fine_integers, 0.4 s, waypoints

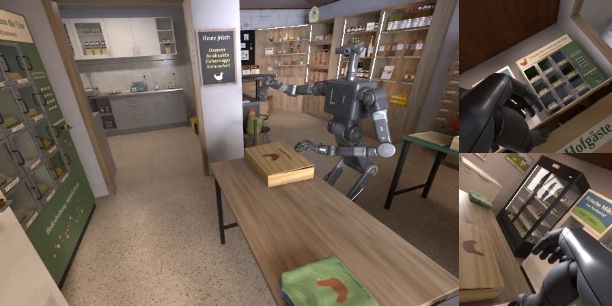R 477 -338 1203, 30 43 -85, 48 70 53, 62, tips 15 8 124, 21 85 125, 4 85 125, -12 86 121, -28 88 109. L 407 60 906, 83 -33 -46, -43 17 -89, 22, tips 15 -28 124, 21 -65 125, 4 -65 125, -13 -66 122, -27 -68 109. Base. Camera 1222 1259 1543, -23 -88 -42, -96 28 -6
47707,-33755,120339,8521,27419,7819,6216,1473,810,12427,2093,8523,12531,446,8529,12493,-1235,8569,12150,-2781,8811,10945,40658,5958,90576,-12792,18817,-11481,2227,1507,-2780,12448,2099,-6512,12542,424,-6500,12544,-1281,-6592,12184,-2720,-6811,10928,0,0,0

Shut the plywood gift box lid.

47728,-33749,120332,8524,27424,7817,6207,1507,732,12420,2096,8443,12554,450,8534,12488,-1233,8556,12199,-2774,8829,10940,40628,5987,89689,-12630,18737,-11585,1982,1500,-3010,12378,2098,-6506,12539,426,-6506,12541,-1276,-6631,12179,-2709,-6810,10930,19,-1,4
